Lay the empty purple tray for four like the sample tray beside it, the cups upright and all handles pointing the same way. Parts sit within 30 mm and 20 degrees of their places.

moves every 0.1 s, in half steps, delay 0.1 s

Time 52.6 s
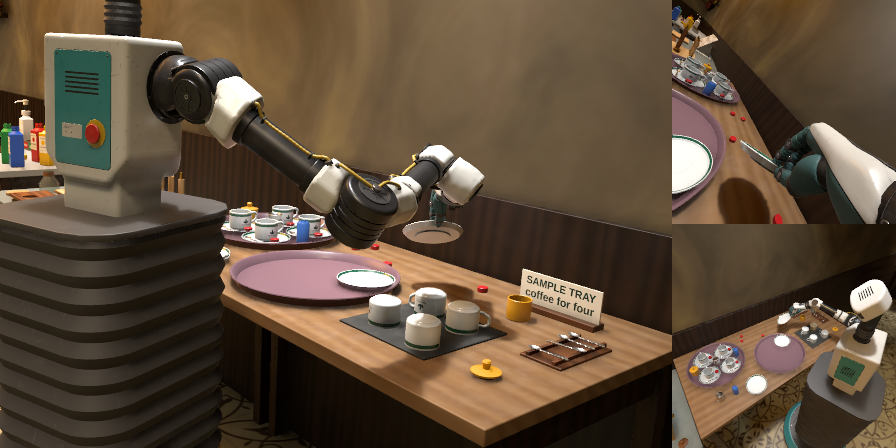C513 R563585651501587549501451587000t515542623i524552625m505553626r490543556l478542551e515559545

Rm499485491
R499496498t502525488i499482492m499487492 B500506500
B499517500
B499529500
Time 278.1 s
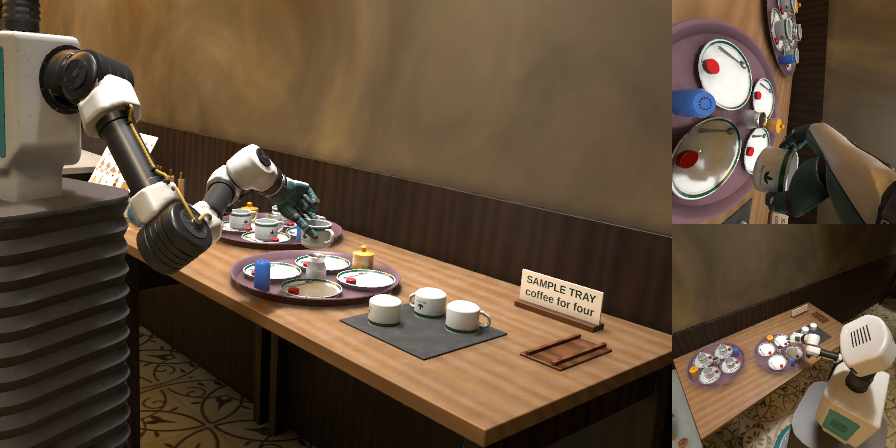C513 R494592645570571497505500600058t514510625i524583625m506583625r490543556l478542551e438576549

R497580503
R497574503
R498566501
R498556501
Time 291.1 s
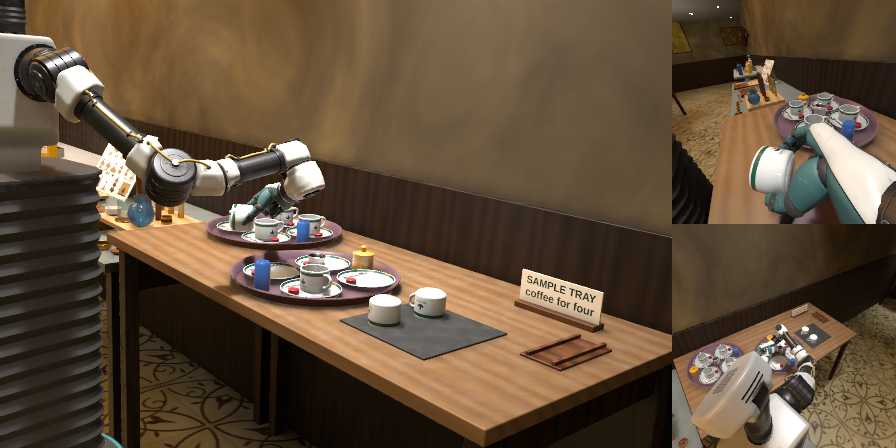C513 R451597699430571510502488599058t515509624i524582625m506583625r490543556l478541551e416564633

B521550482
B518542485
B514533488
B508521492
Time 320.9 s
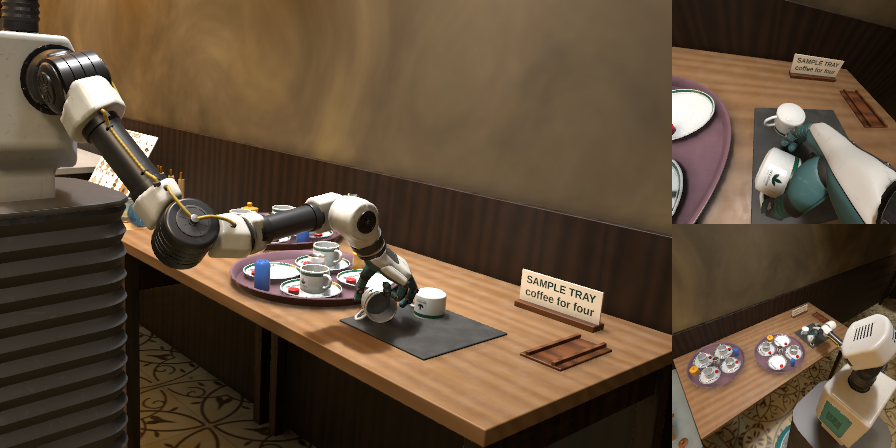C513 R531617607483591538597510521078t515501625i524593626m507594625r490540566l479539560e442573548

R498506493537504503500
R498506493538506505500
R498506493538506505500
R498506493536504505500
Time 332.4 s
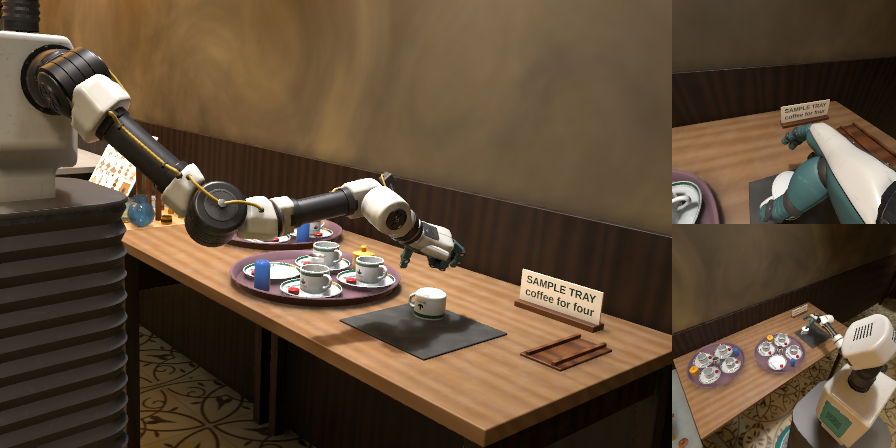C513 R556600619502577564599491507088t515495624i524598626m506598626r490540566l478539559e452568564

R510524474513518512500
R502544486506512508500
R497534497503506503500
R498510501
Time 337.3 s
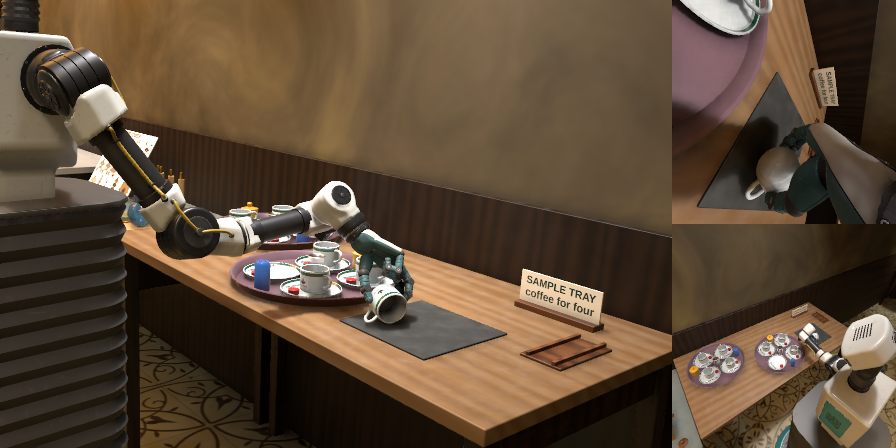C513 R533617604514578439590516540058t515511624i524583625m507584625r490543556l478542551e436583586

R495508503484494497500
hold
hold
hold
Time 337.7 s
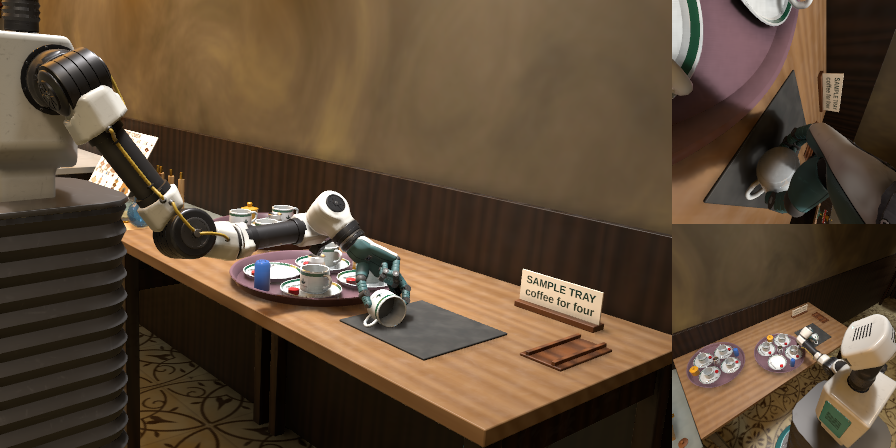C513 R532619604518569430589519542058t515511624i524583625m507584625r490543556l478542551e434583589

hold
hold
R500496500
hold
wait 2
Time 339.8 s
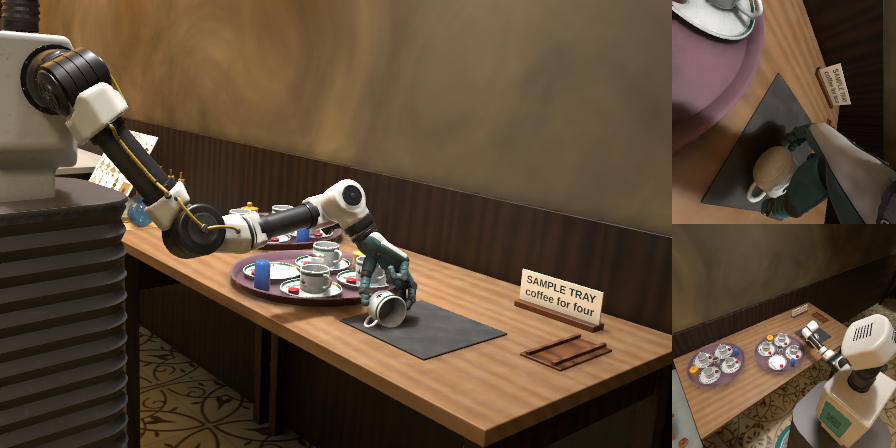C513 R533617603502589455589520542078t515501625i524593626m507594625r490540565l479538559e441580580

R502490492535508517500
R505490491535508515500
R503492490535508515500
R500492492535508517500
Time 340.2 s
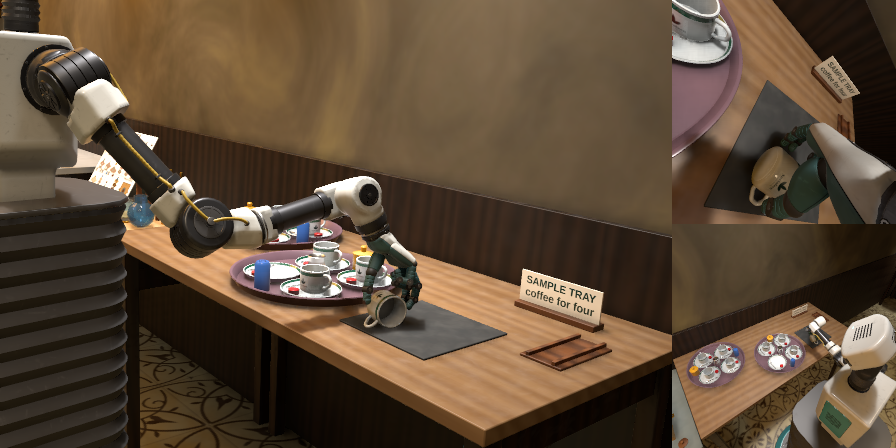C513 R534616602489597479589519542078t515501625i524593626m507594625r490540566l478539560e446575570

R500494492535508517500
R501496490535508517500
R501498490535508517500
R503500490535508515500
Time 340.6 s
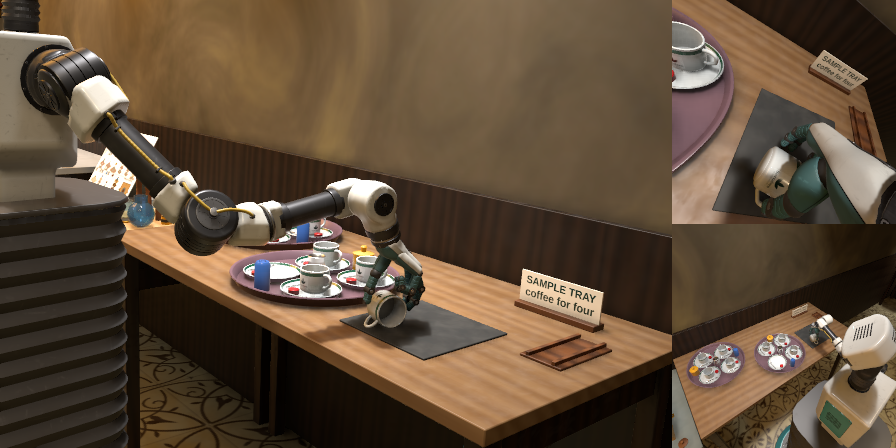C513 R534616601476597505589520542078t515501625i524593626m507594625r490540566l478539560e449570561

R500502492535508515500
R498502491535508515500
R498502491535508517500
R498504491535508517500
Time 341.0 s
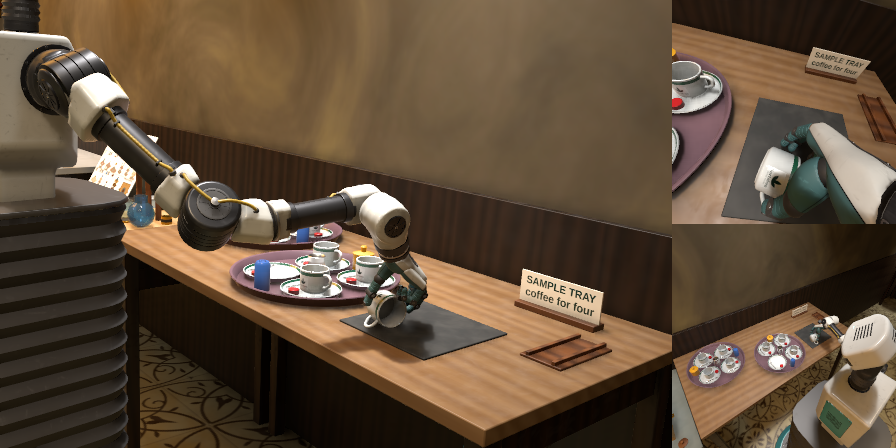C513 R535617600467590527589520542078t515501625i524593626m507594625r490540566l478539560e451567555

R500504492535508515500
R500506492535508515500
R498506491533506516500
R497504495526504512500
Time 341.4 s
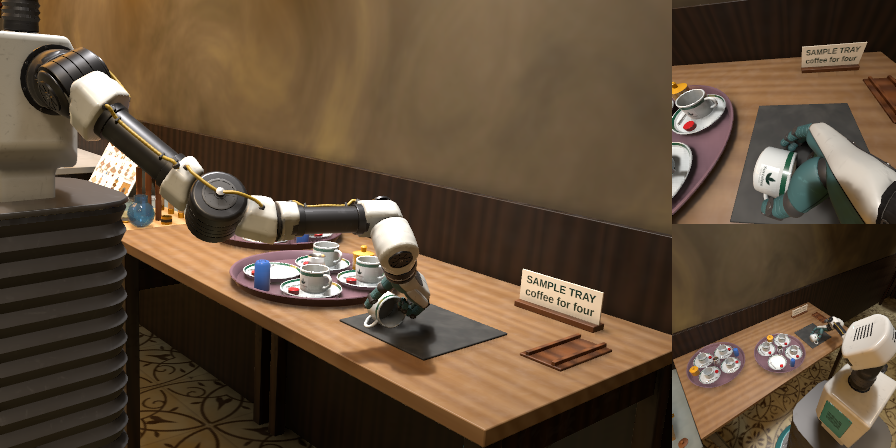C513 R535619599459576551589520542078t515501625i524593626m507594625r490540566l478539560e454563554

R496498499515504507500
R494496500504502501500
hold
Rt500511500i500489500m499488500
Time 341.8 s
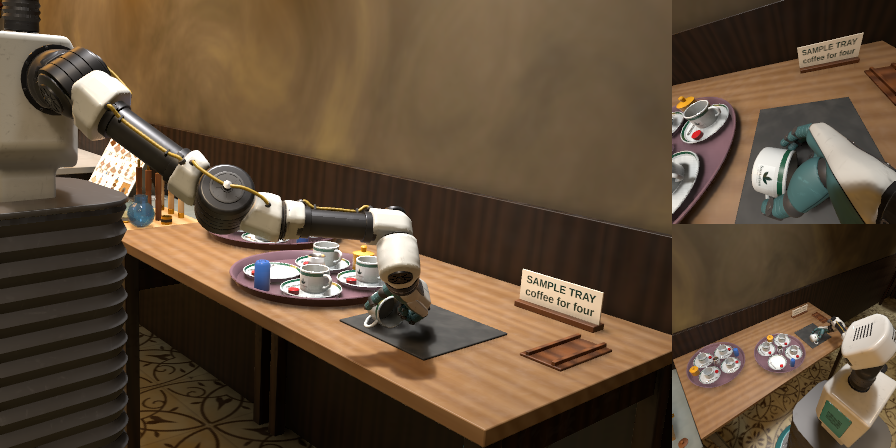C513 R535619599457569559589520542078t515501625i524593626m507594625r490540566l478539560e457560557

hold
Rt500510500i500489500m500488500
Rt499500500i500501500m501500500
Rt500507500i499499500m500498499r500501498l501500498
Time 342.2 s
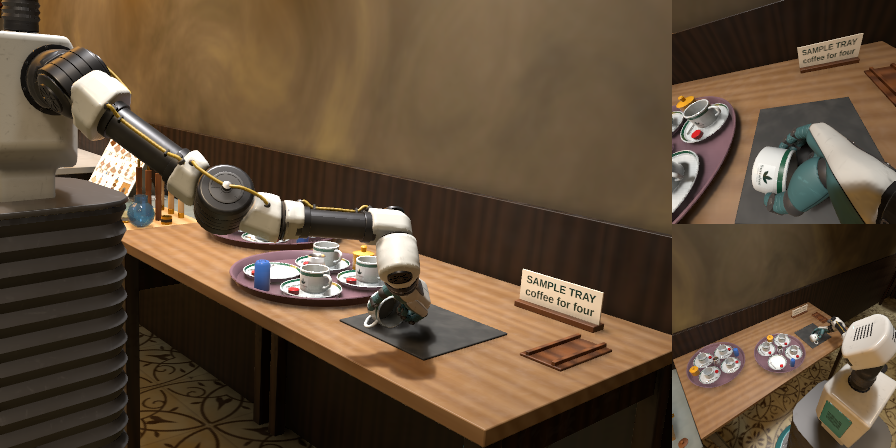C513 R535619599457569558589520542061t515508625i524584626m507583626r490540566l478539560e457560557

Rt501516499i499495500m500495499r500500497
Rt501520498i499492499m499492498r500500497l501500497
Rt501520497i499489499m500489498r500500497
Ri499488499m500488498r500500497l501500498
Rt501520497r500500497l500500498
R496494501i500489499r500500497l500500498
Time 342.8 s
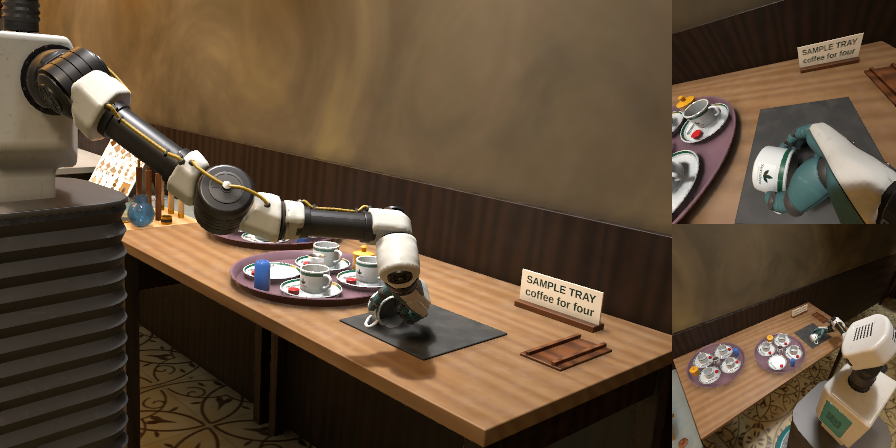C513 R535619599457569558589520542058t516510624i523583625m506583625r490540560l479539555e457560557

hold
Rr500501497l500501498
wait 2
R493492502r499501499l500501498
R491492502
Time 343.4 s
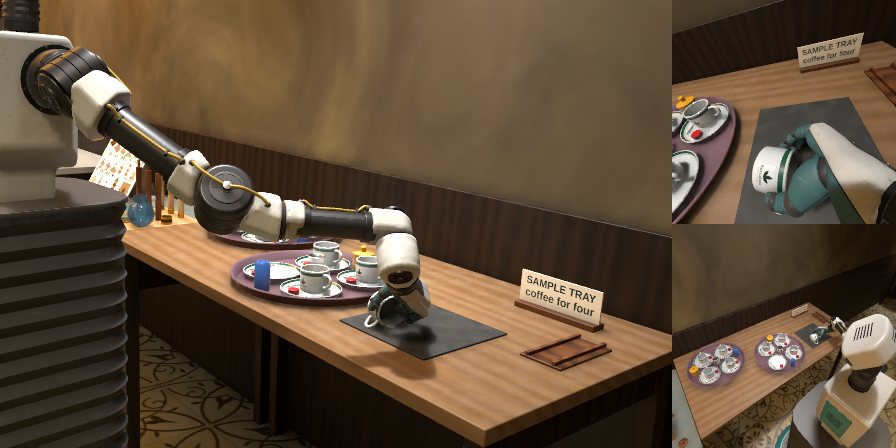C513 R535619599457569558589520542058t515510624i524583625m507583625r490541557l479540553e456560557

hold
Rr500501499l500501499
hold
R496492501
R498478501
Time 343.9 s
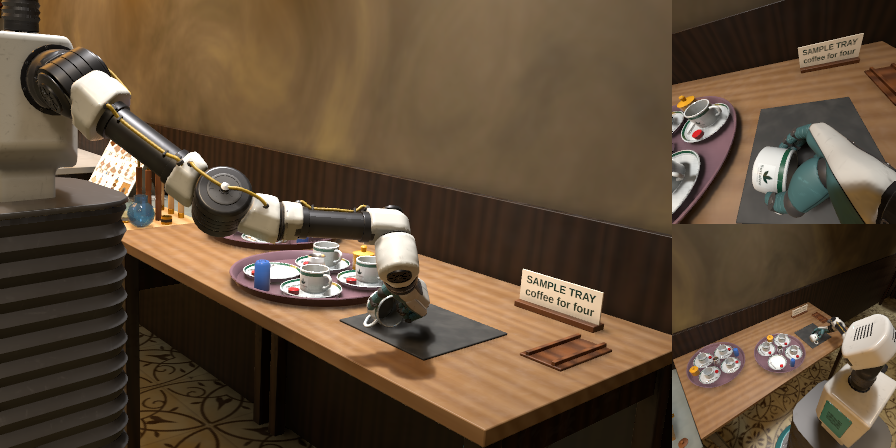C513 R535619599457569558589520542058t515510624i524583625m507583625r490542556l478542551e456560556

R498462501497498497500
R496448501491492487500
R494442500486488479500
R493436502481484473500
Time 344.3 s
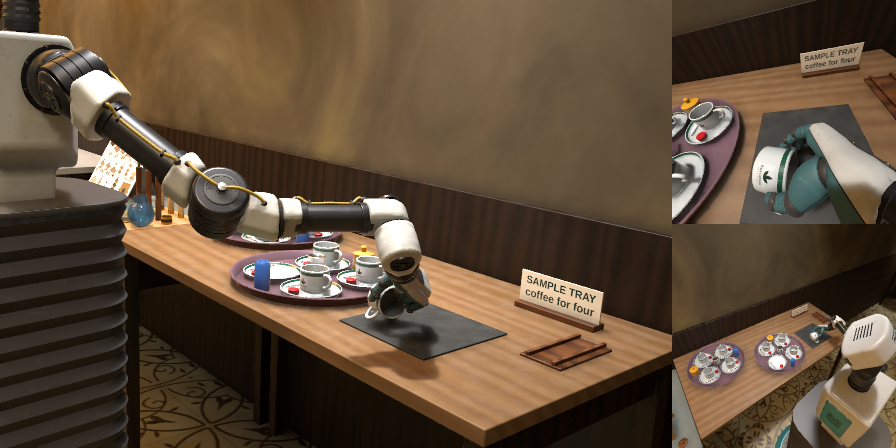C513 R535613599459572555588517543058t515510624i524583625m507583625r490542556l478542551e454560552

R494436505482484471500
R493438504481484473500
R491444503481484473500
R488448505481482473500
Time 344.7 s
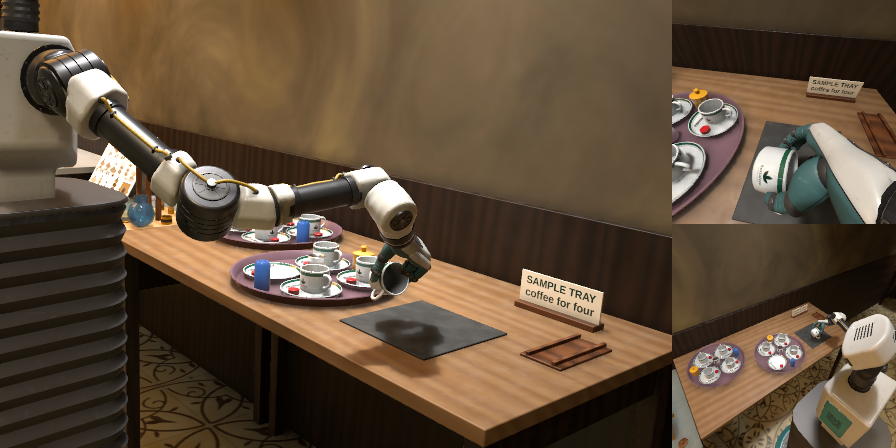C513 R535602599469586540585507551058t515510624i524583625m507583625r490542556l478542551e452558543

R482458505481484473500
R475466505481484473500
R471474506482484471500t503521497m499489498r500501500
R467482507482482471500
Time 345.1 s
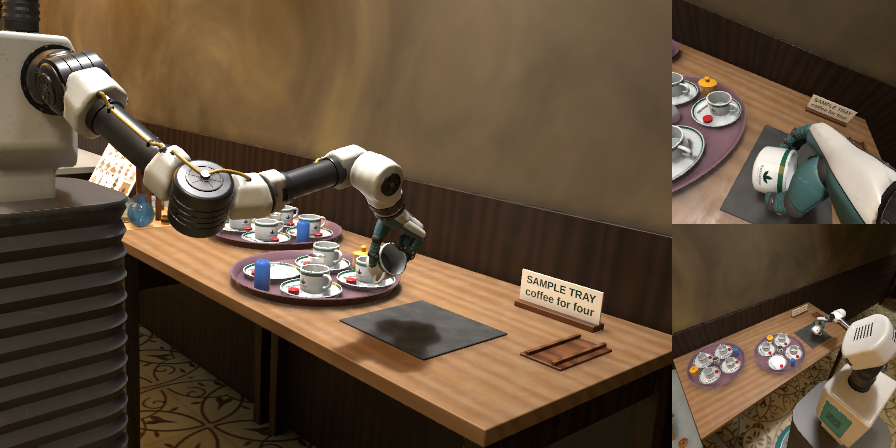C513 R532593600484596524579499561058t515510624i524583625m507583625r490542556l478542551e450555536

R464490508481482473500
R460494509479484473500
R460496509479484473500
R458496508481484473500t500521497
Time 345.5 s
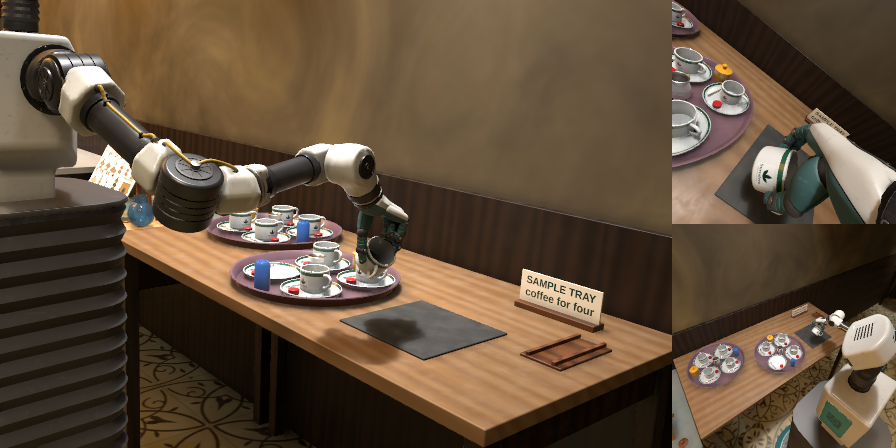C513 R526592600502600508570493571058t517510624i524583625m506583625r490543556l478542551e447551527

R460496509481484473500
R460498509479482473500
R460498509481482473500
R458498508481484473500
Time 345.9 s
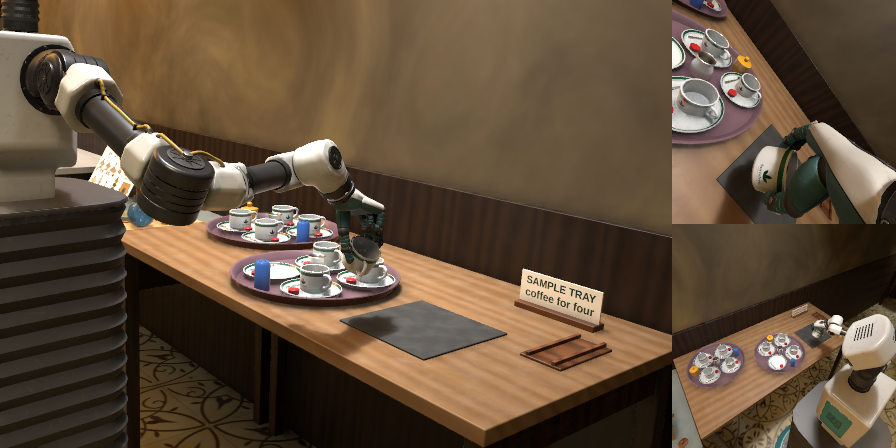C513 R518592601522597495559491580058t516510624i524583625m506583625r490543556l478542551e443548522

R458498508479484473500
R460500509479484473500
R460500509479482473500
R460502509481484473500
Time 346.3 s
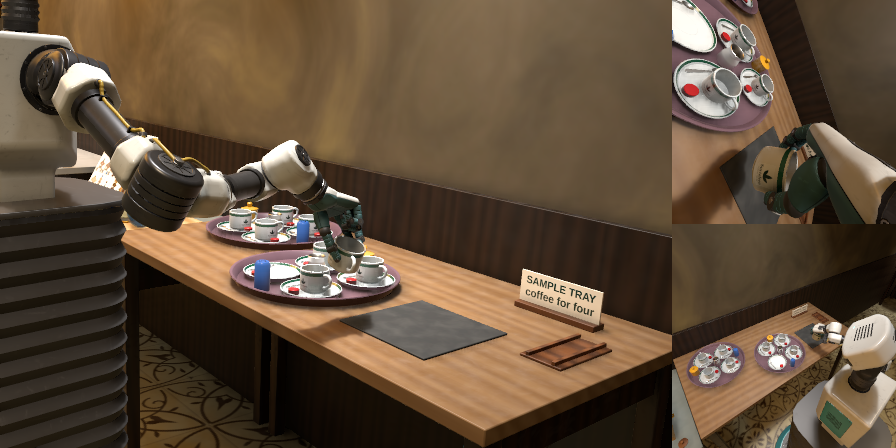C513 R510592602545588484545493589058t516510624i524583625m506583625r490543556l478542551e437554519

R460500509481484473500
R460502509481484473500
R464500508480484475500
R477500506486490483500t499521497
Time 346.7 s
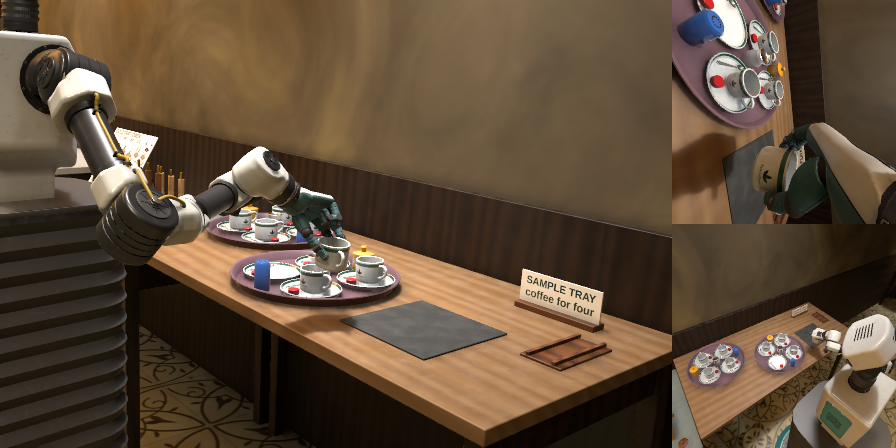C513 R503592603561577480535497594058t516510624i524583625m506583625r490543556l478542551e428566522

hold
R499498502
hold
hold
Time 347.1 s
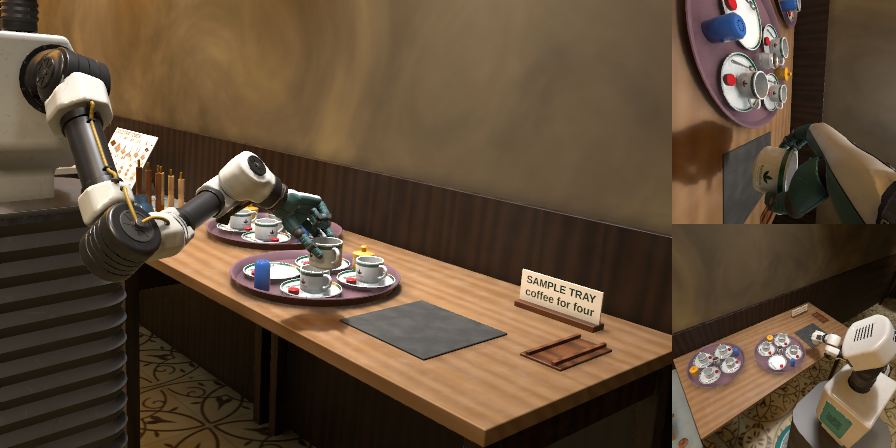C513 R501592603567570478531500595058t515510624i524583625m506583625r490543556l478542551e423572524

hold
hold
R498498506
R502500507
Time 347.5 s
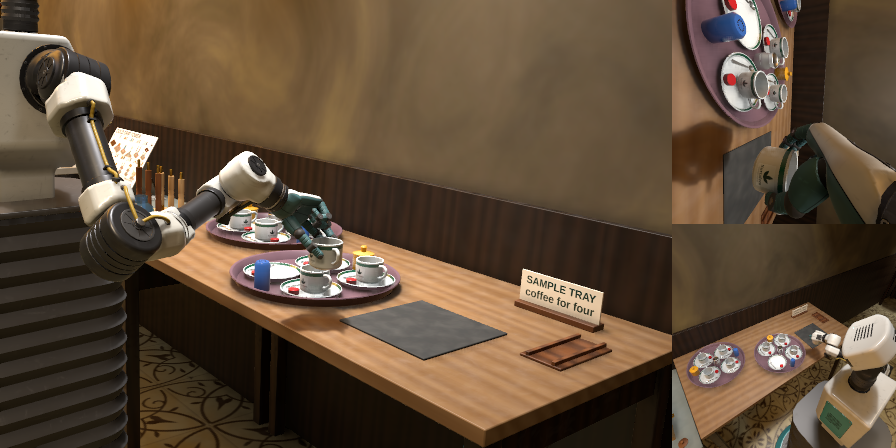C513 R501592604567571478530500595058t515510624i524583625m506583625r490543556l478542551e422572525

hold
hold
hold
B500501501
B502509509
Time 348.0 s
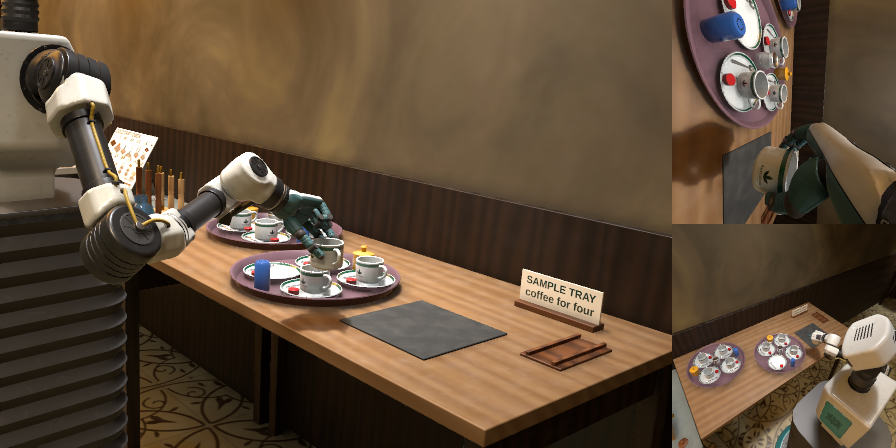C513 R501592604567571478531500595058t515510624i524583625m506583625r490543556l478542551e422573526

B505523522
B508538535
B510549545
B511555550
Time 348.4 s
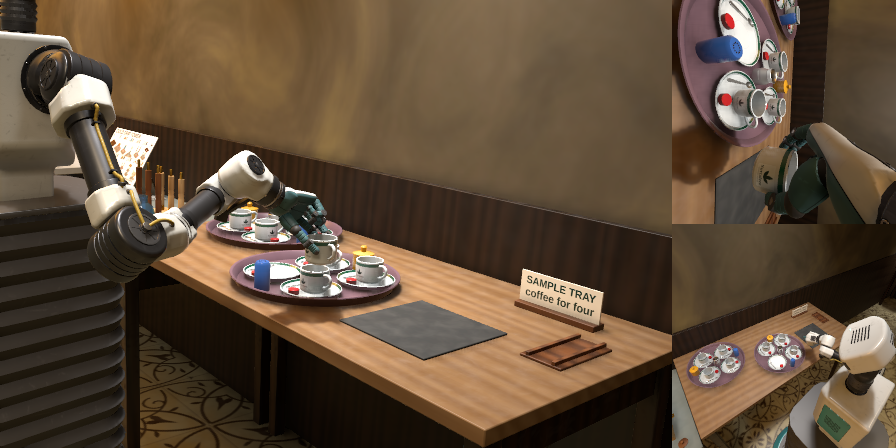C513 R497592619568571483525500597058t515510624i524583625m506583625r490543556l478542551e421574539

B510555551
B509552548
B508543541
B506530529
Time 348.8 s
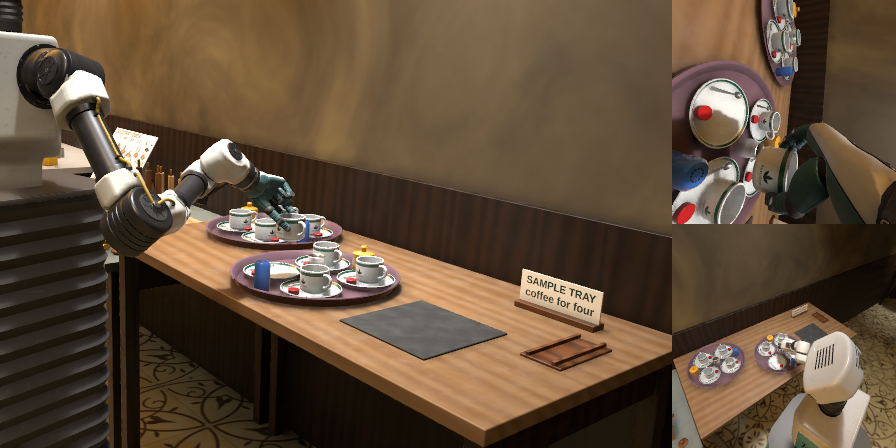C513 R475592667571571494508501600058t515510624i524583625m506583625r490543556l478542551e416573574

Rt501521498 B503516516
hold
hold
hold
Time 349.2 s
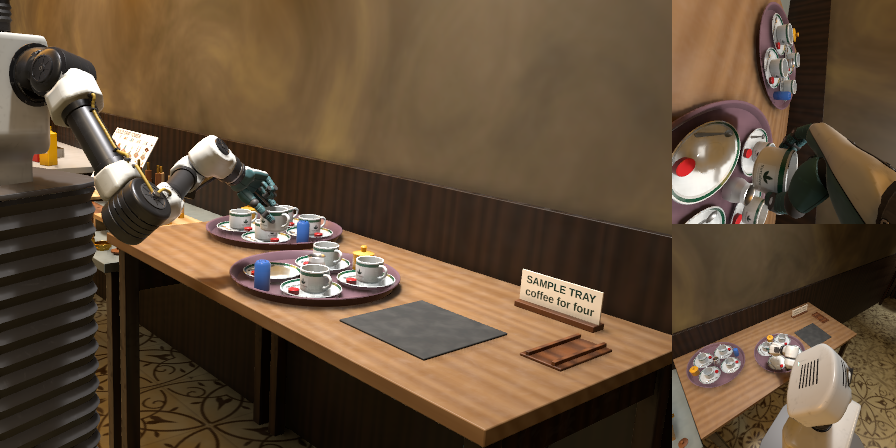C513 R470592676571571497504501600058t515510624i524583625m506583625r490543556l478542551e415573579

hold
hold
hold
hold
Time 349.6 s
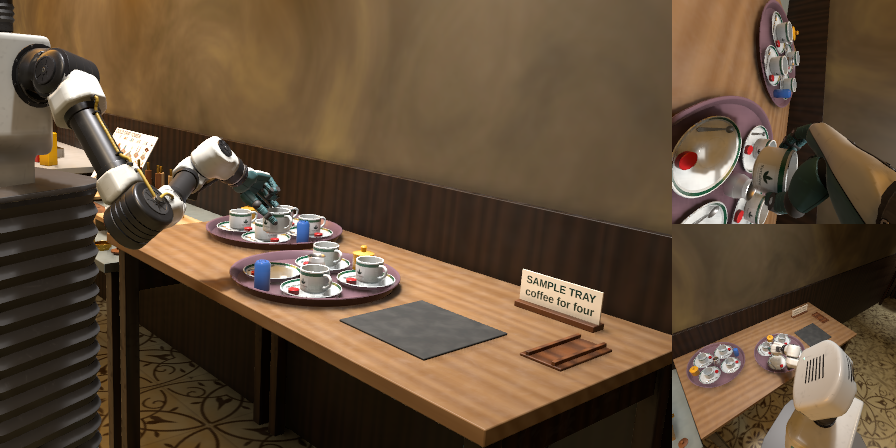C513 R470592675571571497504500600058t515510624i524583625m506583625r490543556l478542551e414573579

hold
R500504500
R501532498
R501564496500502500500
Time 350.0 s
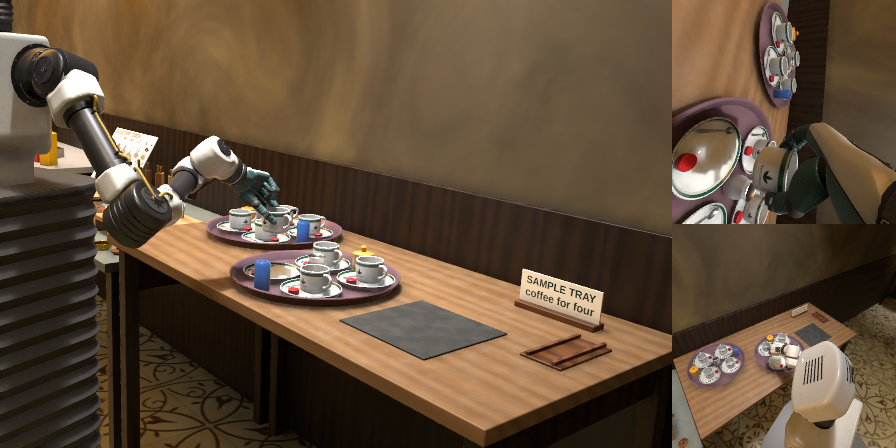C513 R470592676571571497504500600058t515510624i524583625m506583625r490543556l478542551e414573579

R501578498
R499576502
R498566501
R498556501
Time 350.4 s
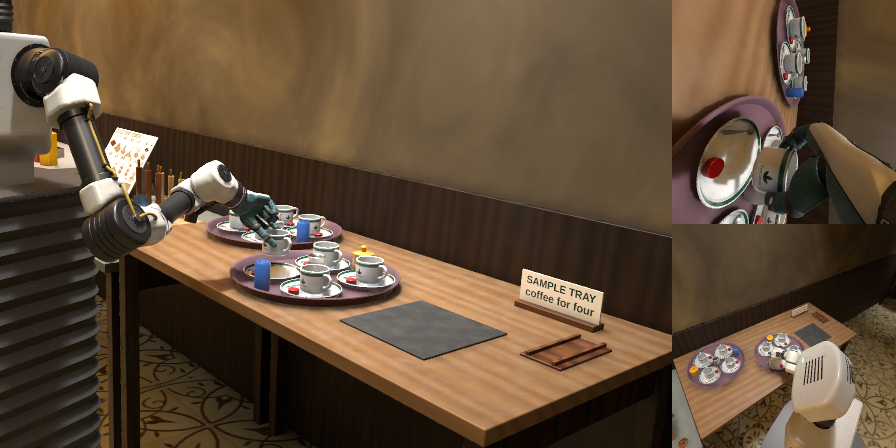C513 R471609675571571496505500600058t515510624i524583625m506583625r490543556l478542551e400584584

R498540501
R499522502
R499510502
hold
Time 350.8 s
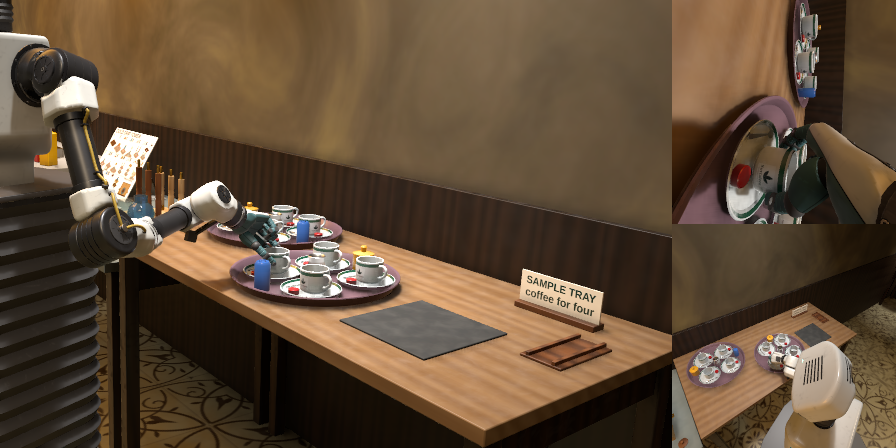C513 R471617675571571496505500600058t515510624i524583625m506583625r490543556l478542551e396587585

R498496501
hold
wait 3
R500496500
hold
